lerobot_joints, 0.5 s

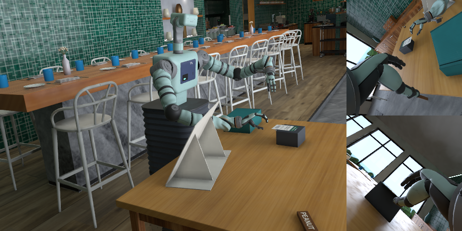R joints 38 42 -53 83 -64 -38 138, 631 -166 91, 82 24 -53, 51 15 85, 33, tips 13 16 105, 17 62 105, 3 62 105. L joints 44 49 -17 94 104 -86 0, 551 220 187, 8 -11 -99, -56 82 -14, 70, tips 13 2 104, 18 -81 106, 4 -81 105. Torso joints 250. Base. Camera 1190 -1820 642, -54 80 -26, 84 54 -10
{"right_j1.pos": 37.9, "right_j2.pos": 41.6, "right_j3.pos": -52.9, "right_j4.pos": 83.5, "right_j5.pos": -64.4, "right_j6.pos": -38.2, "right_j7.pos": 137.8, "right_grip.pos": 41, "right_thumb_x.pos": 12.7, "right_thumb_y.pos": 16.1, "right_thumb_z.pos": 104.8, "right_index_x.pos": 17.5, "right_index_y.pos": 62.1, "right_index_z.pos": 105.0, "right_middle_x.pos": 3.2, "right_middle_y.pos": 62.2, "right_middle_z.pos": 104.8, "left_j1.pos": 43.7, "left_j2.pos": 49.3, "left_j3.pos": -16.8, "left_j4.pos": 94.4, "left_j5.pos": 103.7, "left_j6.pos": -85.9, "left_j7.pos": -0.3, "left_grip.pos": 87, "left_thumb_x.pos": 12.6, "left_thumb_y.pos": 2.0, "left_thumb_z.pos": 104.4, "left_index_x.pos": 17.9, "left_index_y.pos": -80.7, "left_index_z.pos": 105.6, "left_middle_x.pos": 3.7, "left_middle_y.pos": -80.5, "left_middle_z.pos": 105.0, "t1.pos": 250.4, "forward.pos": 0.0, "left.pos": 0.0, "turn_left.pos": 0.0}

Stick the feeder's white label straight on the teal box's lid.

{"right_j1.pos": 43.5, "right_j2.pos": 36.0, "right_j3.pos": -53.9, "right_j4.pos": 71.4, "right_j5.pos": -71.2, "right_j6.pos": -35.7, "right_j7.pos": 145.0, "right_grip.pos": 42, "right_thumb_x.pos": 12.9, "right_thumb_y.pos": 15.9, "right_thumb_z.pos": 105.1, "right_index_x.pos": 17.4, "right_index_y.pos": 62.4, "right_index_z.pos": 105.1, "right_middle_x.pos": 3.2, "right_middle_y.pos": 62.4, "right_middle_z.pos": 104.9, "left_j1.pos": 43.7, "left_j2.pos": 49.4, "left_j3.pos": -16.8, "left_j4.pos": 94.5, "left_j5.pos": 103.7, "left_j6.pos": -85.9, "left_j7.pos": -0.2, "left_grip.pos": 87, "left_thumb_x.pos": 12.8, "left_thumb_y.pos": 1.7, "left_thumb_z.pos": 104.3, "left_index_x.pos": 18.5, "left_index_y.pos": -79.9, "left_index_z.pos": 105.6, "left_middle_x.pos": 3.7, "left_middle_y.pos": -80.7, "left_middle_z.pos": 105.0, "t1.pos": 250.4, "forward.pos": 0.2, "left.pos": 0.0, "turn_left.pos": 0.0}
